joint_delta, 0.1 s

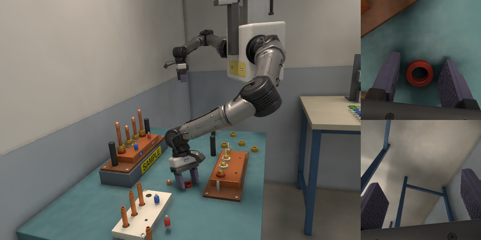R joints 5 102 -13 138 -87 76 -135, 308 -399 278, 0 0 -100, 0 -100 0, 94. L joints 59 58 -90 90 63 -79 -31, 466 437 19, -10 28 -95, 94 34 0, 51. Torso joints 455. Base. Camera 605 1237 519, -15 -94 -30, -98 18 -8

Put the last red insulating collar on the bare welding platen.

L500500500500500500500460 B500500500
